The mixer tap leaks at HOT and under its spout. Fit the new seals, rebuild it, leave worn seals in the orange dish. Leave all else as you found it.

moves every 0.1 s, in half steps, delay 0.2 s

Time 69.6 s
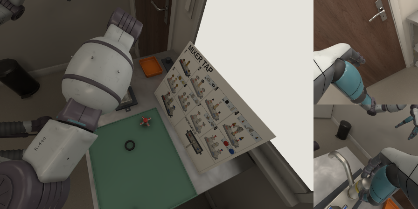C559 R456619366500600500432500573032t522531653i534583654m509584655e441583247 L392603496500600501409500458119t522514652i530370654m506370654e278619491

R502500500500580500500t500500499i500501500m500501499e475474431
R500498498502594500500t500499500i500502500m500502500
R498496498502590500500t500497500i500504500m500504500
R498500500502584500500e474464451
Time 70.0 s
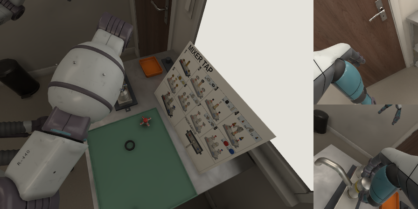C559 R456619367500600498466502594035t521530653i534586655m509586655e438581239 L392603496500600501409500459119t522514652i530370654m506370654e278619491

R500500502502580500500t500499500i500501500
R500500500504580499500e481456481
R498500500502580500500e489464496
R498500498502582498500e504498510
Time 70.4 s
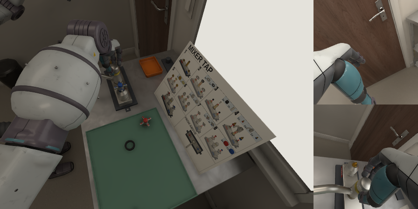C559 R456619367499600499530501595041t521527653i534588655m509589655e433571229 L392603496500600501409500458119t522514652i530370654m506370654e278619491

R498500500500584498500e518526527
R500502502500588498500i500501500
R501502504500594500500
R500500502498600498500
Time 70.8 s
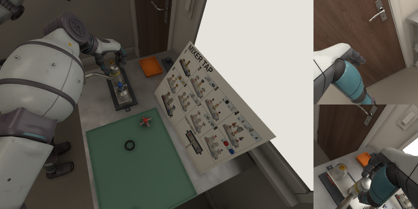C559 R456619366499600500578501562041t521528653i534588655m509589655e435572234 L392603496500600501409500458119t522514652i530370654m506370654e278619491

R498500502498608498500e520458604
R500500502498616498500
R500500502496618501500e508442630
R500502502494620501500e492416629
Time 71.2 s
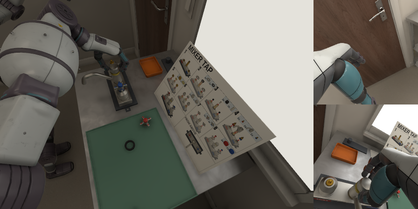C559 R456619367499600502600501493041t521528653i534589655m509589655e438565252 L392603496500600501409500458119t522514652i530370654m506370654e279619491

R500500502494620501500e475396625
R498498500496620501500e464398619
R500496500496620501500e458408608
R502496500496616501500e464436595
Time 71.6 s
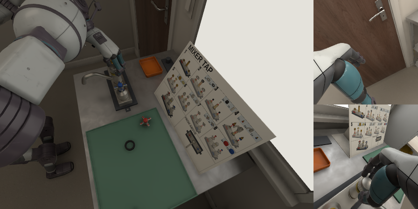C559 R456619367499600502562502422041t521528653i534589655m509589655e435547275 L392603496500600501409500458119t522514652i530370654m506370654e278618491

R502498500496582501500
R502498500496538501500
R500500498
hold
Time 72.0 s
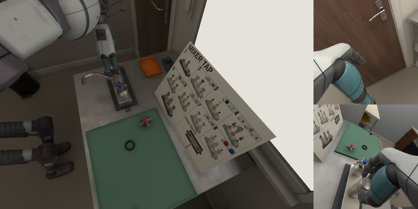C559 R456619367500600501510501401041t521528653i534589655m509589655e430540287 L392603496500600501409500458119t522514652i530370654m506370654e278618491

hold
hold
R502502500500498500500i500499500m500498500
R502500500500496500500t500504500i500495500m500495500
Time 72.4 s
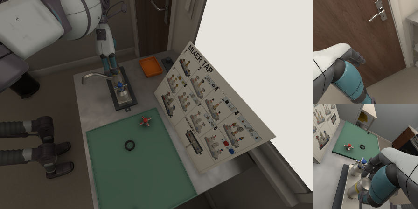C559 R456619367500600500509500400041t521528653i534589655m509589655e430540288 L392603496500600501409500458119t522514652i530370654m506370654e278619491

R500500500500492500500m501495500
R498500500500480500500t500504500i500495500m501494500
R500500500500444500500t500498500i500495500m500499499e495486470
R500498500500408500500t500503500i499498500m500497499
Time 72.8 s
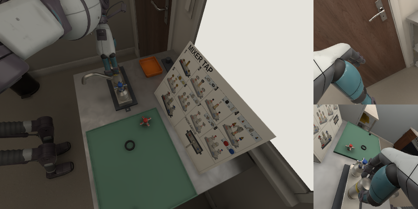C559 R456619367500600500514500401035t521530653i534585655m509585655e430540288 L392603496500600501409500458119t522514652i530370654m506370654e278619491

R500498498502386500500t501512498i499495499m500494498e494484420
R498500498502382500500t502520495i498492497m500490496
R498498498502380498500t501520495i499490497m499490496e518546380
R498498500502380498500t501521494i499489497m499488496e534596365
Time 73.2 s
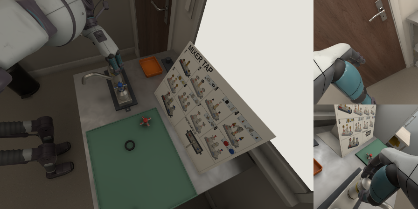C559 R456619367499600500570501429032t522531653i534583655m509584655e430537278 L392603496500600501409500459119t522514652i530370654m506370654e278618491

R500498498502382500500t500520495e531618360
R502498498504384499500
R502496498504390499500e493572380
R499496496504396499500
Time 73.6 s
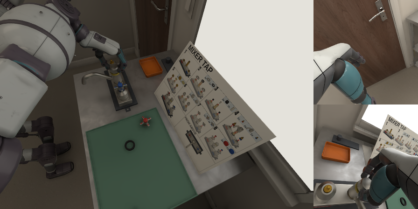C559 R456619367499600498599501514030t522532653i534582654m509583654e435556248 L392603496500600501409500459119t522514652i530370654m506370654e278619491

R502496498502404502500e485544417
R502496498502412502500
R502496498504418501500
R502496498504420501500
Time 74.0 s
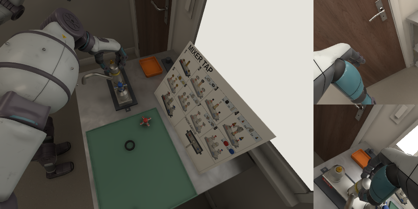C559 R456619367501600498568501574030t522532653i534582654m509583655e432565233 L392603496500600501409500458119t522514652i530370654m506370654e278619491

R502496498503420504500e504538487
R502496498500422502500
R502496500500420502500
R502496498500418502500e521542533
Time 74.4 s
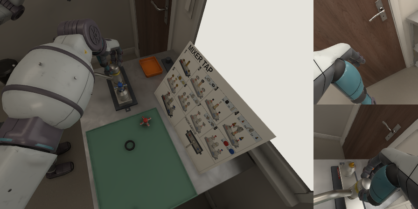C559 R456619367501600499518501598030t522532653i534582654m509583655e433573230 L392603496500600501409500458119t522514652i530370654m506370654e278618491

R502496498501416504500
R502496500500408502500e529530566
R502496500498400502500
R500496500498424502500
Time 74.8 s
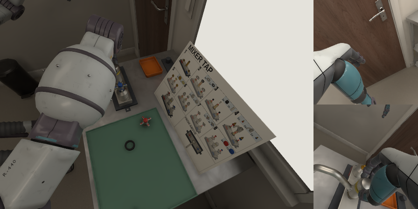C559 R456619366502600500459501591030t522532653i534582654m509583655e438581238 L392603496500600501409500458119t522514652i530370654m506370654e278618491

R500496500498462502500
Re502492512
R500498498498500502500t499520494m500489496
R500498500t499514496i498493498m500492497
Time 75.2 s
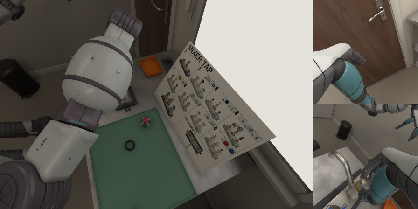C559 R456619366501600501430500571030t522532653i534582654m509583655e441584247 L392603496500600501409500459119t522514652i530370654m506370654e279619491

hold
R500496502
R502480500
R502462500
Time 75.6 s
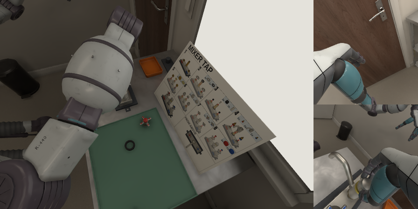C559 R456618366500600500430500572031t520531653i533582654m509583655e441583247 L392603496500600501409500458119t522514652i530370654m506370654e278618491

R499446496
R498444490500502500500t501516497
R499458480500506500500t501518496i499492498m500491497e493478483
R500482462498514500500t501520495i499491498m500490497e487484457
